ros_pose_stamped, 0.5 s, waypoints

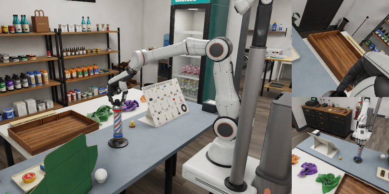R 648 167 268, -1 2 -100, 92 39 -1, 19, tips 20 40 176, 23 95 178, 9 64 89, -14 61 79, -31 59 72. Base. Camera -293 992 714, 63 -71 -32, -75 -66 1
pose: {position: {x: 0.6482, y: 0.1671, z: 0.2681}, orientation: {x: -0.554, y: -0.832, z: -0.003, w: 0.010}}
gripper: {position: 0.0185}
thumb: {thumb_x: 0.0205, thumb_y: 0.0396, thumb_z: 0.1763}
index: {index_x: 0.0225, index_y: 0.0947, index_z: 0.1777}
middle: {middle_x: 0.0095, middle_y: 0.0642, middle_z: 0.0889}
ring: {ring_x: -0.0142, ring_y: 0.0611, ring_z: 0.0791}
little: {little_x: -0.0312, little_y: 0.0592, little_z: 0.0722}
base: {forward: 0.0000, left: 0.0000, turn_left: 0.000}

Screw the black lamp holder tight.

pose: {position: {x: 0.6484, y: 0.1670, z: 0.2678}, orientation: {x: -0.730, y: -0.684, z: 0.001, w: 0.009}}
gripper: {position: 0.0024}
thumb: {thumb_x: 0.0251, thumb_y: 0.0575, thumb_z: 0.1713}
index: {index_x: 0.0244, index_y: 0.0779, index_z: 0.1732}
middle: {middle_x: 0.0095, middle_y: 0.0639, middle_z: 0.0888}
ring: {ring_x: -0.0146, ring_y: 0.0608, ring_z: 0.0789}
little: {little_x: -0.0302, little_y: 0.0583, little_z: 0.0731}
base: {forward: 0.0000, left: -0.0004, turn_left: 0.000}
